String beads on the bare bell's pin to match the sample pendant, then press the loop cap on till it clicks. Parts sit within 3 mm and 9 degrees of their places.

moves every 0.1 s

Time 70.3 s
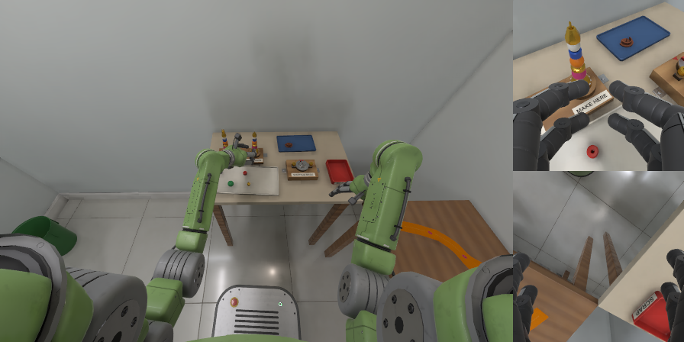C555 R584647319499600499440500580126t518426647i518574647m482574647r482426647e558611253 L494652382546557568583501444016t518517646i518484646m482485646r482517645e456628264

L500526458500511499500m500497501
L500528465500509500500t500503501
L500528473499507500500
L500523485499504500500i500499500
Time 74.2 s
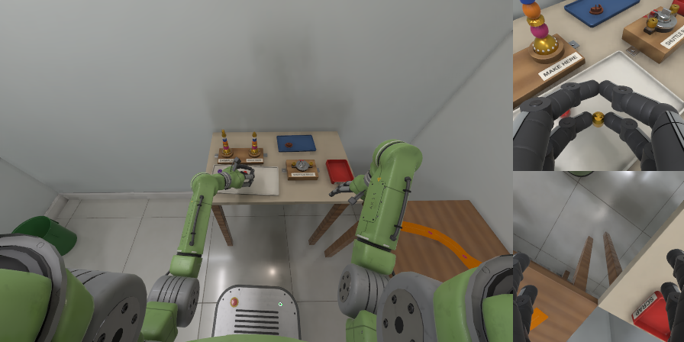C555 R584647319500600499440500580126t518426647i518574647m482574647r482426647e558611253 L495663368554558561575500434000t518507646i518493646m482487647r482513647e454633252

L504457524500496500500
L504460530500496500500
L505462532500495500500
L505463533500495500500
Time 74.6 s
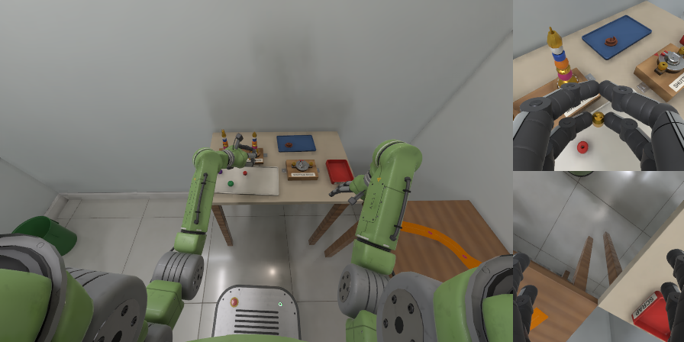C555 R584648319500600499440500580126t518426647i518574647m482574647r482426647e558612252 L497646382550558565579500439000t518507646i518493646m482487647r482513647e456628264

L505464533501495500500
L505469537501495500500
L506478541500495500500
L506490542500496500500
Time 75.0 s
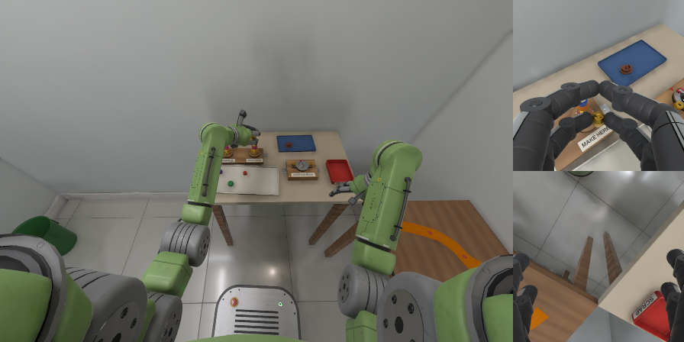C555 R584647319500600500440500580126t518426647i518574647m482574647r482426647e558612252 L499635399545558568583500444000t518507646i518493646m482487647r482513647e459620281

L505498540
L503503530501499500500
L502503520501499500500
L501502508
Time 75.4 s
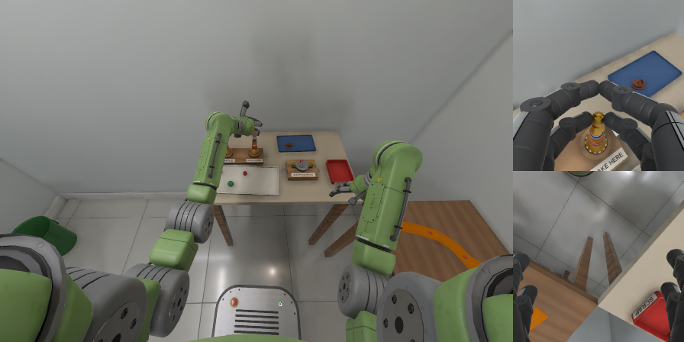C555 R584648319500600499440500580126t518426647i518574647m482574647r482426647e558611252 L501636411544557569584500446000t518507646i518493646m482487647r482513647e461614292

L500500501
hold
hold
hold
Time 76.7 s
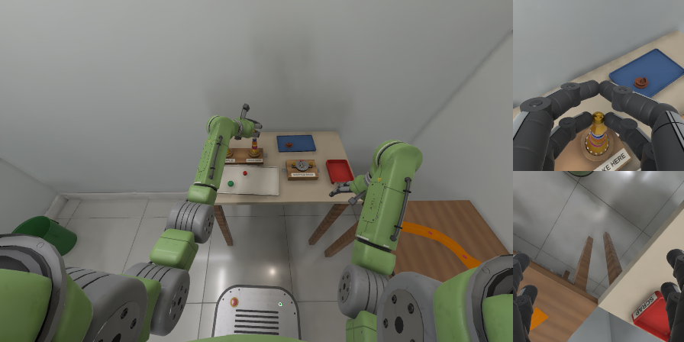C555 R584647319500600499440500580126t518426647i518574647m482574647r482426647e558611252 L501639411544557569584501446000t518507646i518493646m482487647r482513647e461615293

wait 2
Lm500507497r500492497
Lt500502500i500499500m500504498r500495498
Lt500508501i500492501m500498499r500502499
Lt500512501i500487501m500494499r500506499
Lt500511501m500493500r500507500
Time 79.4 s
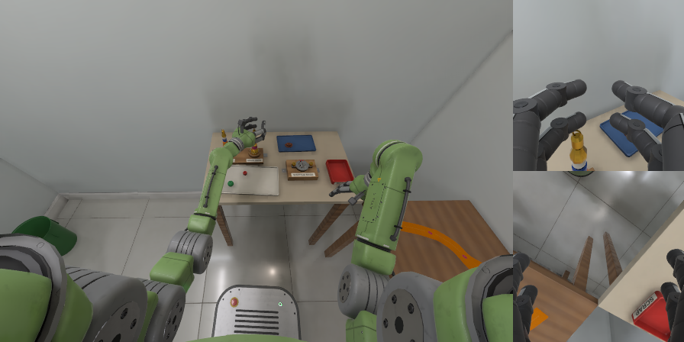C555 R584647319500600499440500580126t518426647i518574647m482574647r482426647e558611252 L505632407554509584584500446023t518520647i518481647m482480646r482520647e459631278

hold
L500499499
L500500499
L500503498
L500507498
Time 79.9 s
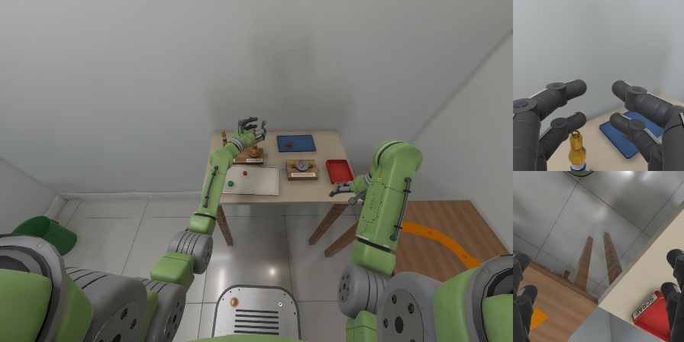C555 R584647319500600499440500580126t518426647i518574647m482574647r482426647e558611252 L505633407554509584584500446023t518520647i518481647m482480646r482520647e459631278

L500511499
L500514500
L500519499
L500524499
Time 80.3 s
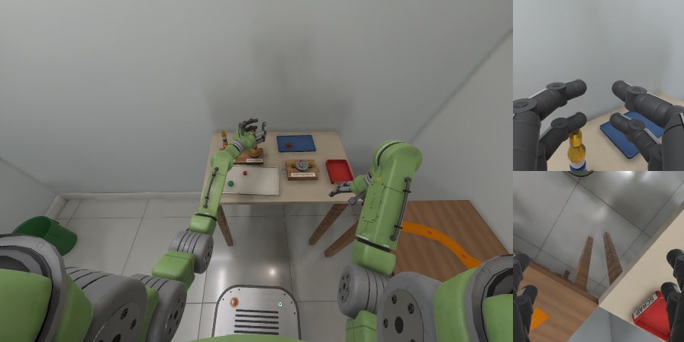C555 R584647320500600500440500580126t518426647i518574647m482574647r482426647e558612253 L505635408554507584584501446023t518520647i518481647m482480646r482520647e459632280

L500527499
L500529499
L500530499
L500531499
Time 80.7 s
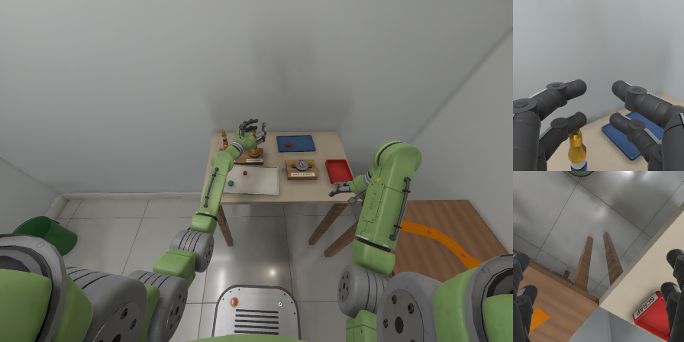C554 R584647320500600500440500580126t518426647i518574647m482574647r482426647e558612255 L505635410553505584584504446023t518520647i518481647m482480646r482520647e459633282

Lm500500501
hold
L499531499494501499500
hold
hold
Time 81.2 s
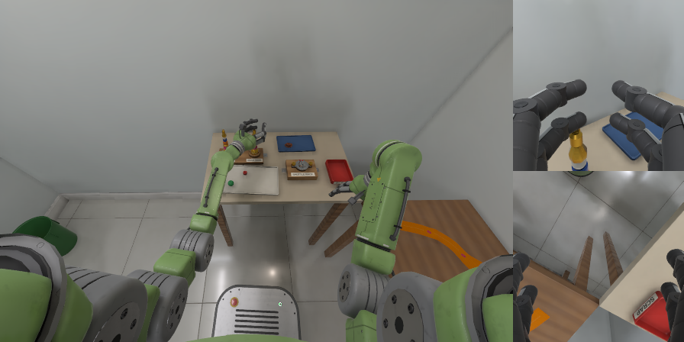C554 R584647320500600500440500580126t518426647i518574647m482574647r482426647e558612255 L505635410554505584584505446023t518520647i518481647m482480647r482520647e459633282

L500519498
L499508498
L499498499
L498490497
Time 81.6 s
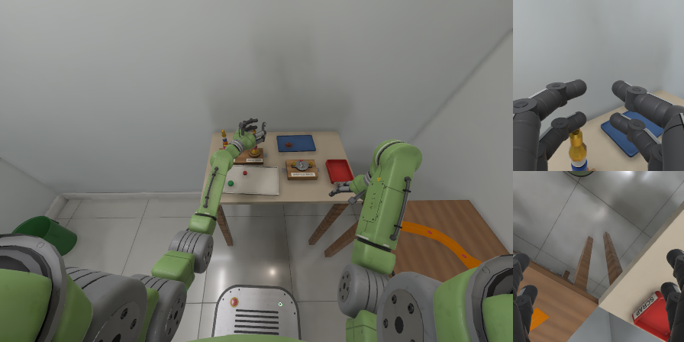C555 R584647320499600499440500580126t518426647i518574647m482574647r482426647e558611253 L505634408554508584584502446023t518520647i518481647m482480647r482520647e459632279

L493489488
L486492477
L479501465
L474508459
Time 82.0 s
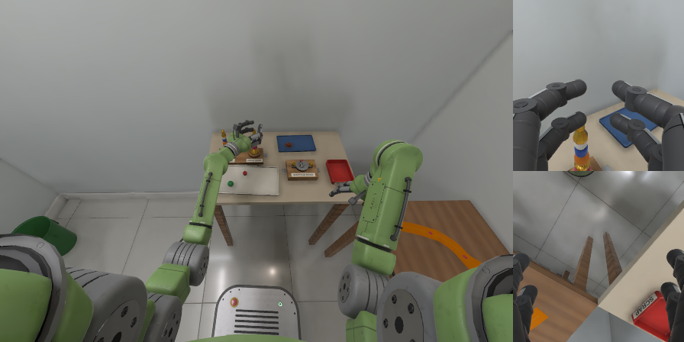C555 R584647319499600499440500580126t518426647i518574647m482574647r482426647e557611252 L500632399554509584584501446023t518520647i518481647m482480647r482520647e456634270

L473515458
L475518462
L480517470
L486512478
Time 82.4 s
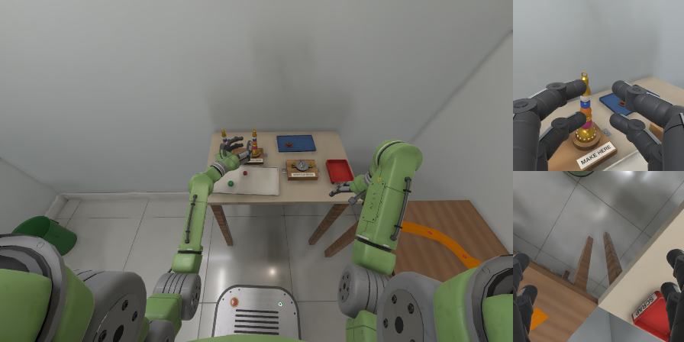C555 R585647319500600499440500580126t518426647i518574647m482574647r482426647e558611253 L489639383554509584584500446023t518520647i518481647m482480647r482520647e454638253

L493506488
hold
hold
L500500499
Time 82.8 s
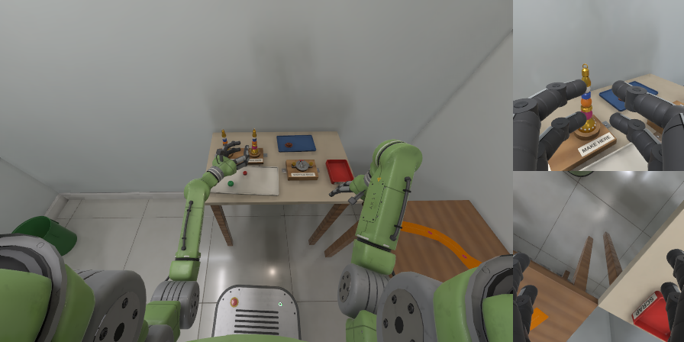C555 R584647319500600499440500580126t518426647i518574647m482574647r482426647e558611253 L488641380554509584584500446023t518520647i518481647m482480647r482520647e453639251

hold
hold
hold
hold
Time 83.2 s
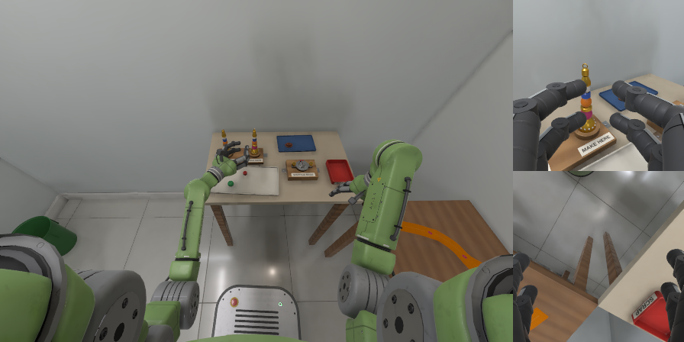C555 R584647319500600499440500580126t518426647i518574647m482574647r482426647e558611253 L488641380554509584584500446023t518520647i518481647m482480647r482520647e453639250

hold
hold
hold
hold
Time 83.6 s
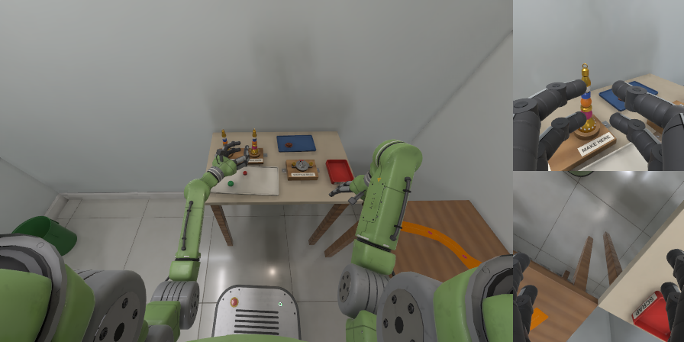C555 R584647319500600499440500580126t518426647i518574647m482574647r482426647e558611253 L488641380554509584584500446023t518520647i518481647m482480647r482520647e453639250

done
